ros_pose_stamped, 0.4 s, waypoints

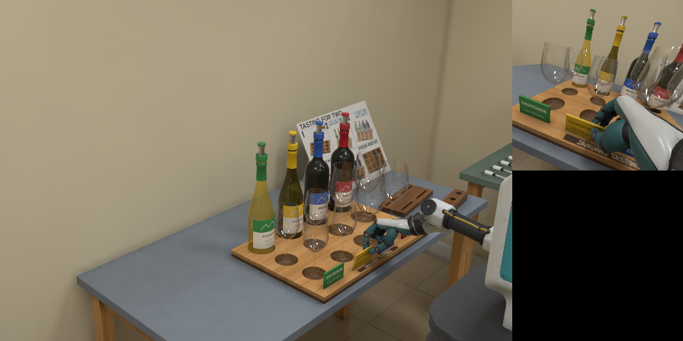R 561 -333 66, 30 44 -85, 95 -2 32, 1, tips 16 43 122, 22 60 124, 4 59 123, -10 40 66, -22 39 59. Base. Camera -306 1044 989, 64 -66 -39, -72 -70 0
pose: {position: {x: 0.5614, y: -0.3326, z: 0.0657}, orientation: {x: -0.658, y: -0.700, z: -0.274, w: 0.045}}
gripper: {position: 0.0011}
thumb: {thumb_x: 0.0163, thumb_y: 0.0432, thumb_z: 0.1219}
index: {index_x: 0.0220, index_y: 0.0596, index_z: 0.1242}
middle: {middle_x: 0.0037, middle_y: 0.0590, middle_z: 0.1230}
ring: {ring_x: -0.0097, ring_y: 0.0404, ring_z: 0.0661}
little: {little_x: -0.0217, little_y: 0.0393, little_z: 0.0595}
base: {forward: 0.0000, left: 0.0000, turn_left: 0.000}

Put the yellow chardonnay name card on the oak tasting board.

pose: {position: {x: 0.5693, y: -0.3315, z: 0.0617}, orientation: {x: -0.677, y: -0.696, z: -0.222, w: 0.088}}
gripper: {position: 0.0000}
thumb: {thumb_x: 0.0164, thumb_y: 0.0491, thumb_z: 0.1197}
index: {index_x: 0.0217, index_y: 0.0563, index_z: 0.1231}
middle: {middle_x: 0.0038, middle_y: 0.0570, middle_z: 0.1223}
little: {little_x: -0.0216, little_y: 0.0393, little_z: 0.0595}
base: {forward: 0.0000, left: -0.0001, turn_left: 0.000}
